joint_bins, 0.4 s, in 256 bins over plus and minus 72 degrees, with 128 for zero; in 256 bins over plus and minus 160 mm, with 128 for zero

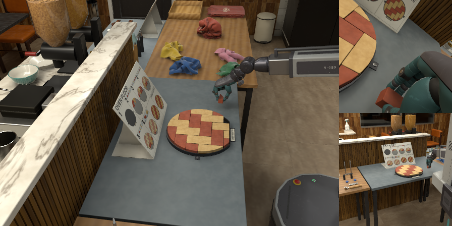R joints 4 77 69 6 -40 -9, 694 -13 875, 0 0 -100, 100 4 0, 19, tips 15 29 122, 24 63 123, 6 64 123, -8 28 66, -16 31 57. Torso joints 700. Base. Camera 446 1302 1745, 31 -75 -59, -93 -37 -2

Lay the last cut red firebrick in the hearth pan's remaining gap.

114 126 99 126 131 131 13 128 128 128 128 128 128 128 128 128 128 128 128 128 128 128 128 128 128 128
